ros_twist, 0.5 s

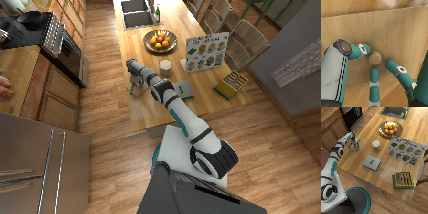R 527 579 30, 0 0 -100, 9 -100 0, 39, tips 0 -26 147, 112 -37 129, 17 23 147, -17 23 147, -112 -37 130. Base. Camera 1 208 859, 40 12 -91, 29 -96 0

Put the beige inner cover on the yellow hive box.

twist: {linear: {x: 0.000, y: 0.001, z: -0.011}, angular: {x: 0.00, y: 0.00, z: 0.00}}
gripper: {position: 0.020}
thumb: {thumb_x: 0.000, thumb_y: 0.018, thumb_z: 0.000}
index: {index_x: 0.000, index_y: 0.000, index_z: 0.000}
middle: {middle_x: -0.009, middle_y: -0.014, middle_z: 0.000}
ring: {ring_x: 0.009, ring_y: -0.013, ring_z: 0.000}
little: {little_x: 0.000, little_y: 0.000, little_z: 0.000}
cmd_vel: {linear: {x: 0.000, y: 0.000}, angular: {z: 0.000}}
